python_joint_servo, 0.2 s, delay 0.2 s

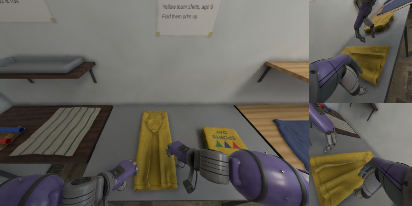R joints 59 56 -73 137 18 -64 52, 356 -89 85, 3 2 -100, 85 52 3, 40, tips 15 20 125, 21 74 125, 4 75 125, -12 75 122. L joints 57 63 -86 142 3 -58 59, 289 102 61, 3 -2 -100, -82 58 -4, 40, tips 15 -20 125, 21 -74 126, 4 -74 125, -13 -75 122. Torso joints 448. Base. Head 0 40. Camera 164 0 582, 77 0 -64, 0 -100 0
right.servo_j([1.023, 0.970, -1.274, 2.388, 0.321, -1.117, 0.901])
right.gripper.move(0.040)
right.move_thumb(0.015, 0.020, 0.125)
right.move_index(0.021, 0.074, 0.125)
right.move_middle(0.004, 0.075, 0.125)
right.move_ring(-0.012, 0.075, 0.122)
left.servo_j([0.986, 1.096, -1.500, 2.486, 0.060, -1.017, 1.024])
left.gripper.move(0.040)
left.move_thumb(0.015, -0.020, 0.125)
left.move_index(0.021, -0.074, 0.126)
left.move_middle(0.004, -0.074, 0.125)
left.move_ring(-0.013, -0.075, 0.122)
torso.move(0.448)
base.move(0.000, 0.000, 0.000)
head.move(-0.002, 0.700)

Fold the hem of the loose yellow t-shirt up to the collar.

right.servo_j([0.915, 0.931, -1.324, 2.423, 0.108, -1.197, 1.040])
right.move_thumb(0.015, 0.019, 0.125)
right.move_middle(0.004, 0.075, 0.126)
left.servo_j([0.918, 0.987, -1.487, 2.463, -0.053, -1.159, 1.120])
left.move_index(0.021, -0.075, 0.126)
